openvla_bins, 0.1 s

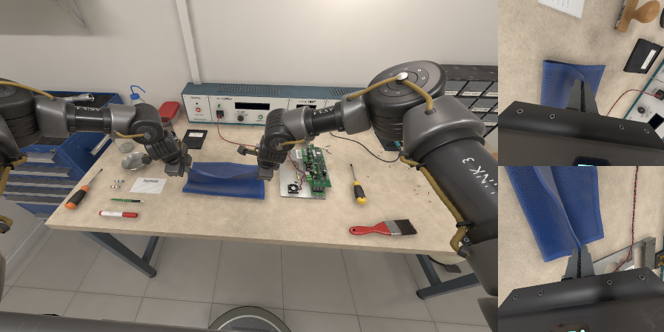R 45 20 732, -10 32 94, 9 -94 33, 3. L -240 9 744, 3 33 94, 7 -94 33, 4. Camera 1504, 0 -68 -74

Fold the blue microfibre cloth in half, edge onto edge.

129 126 141 132 129 129 0 130 126 141 132 129 127 0
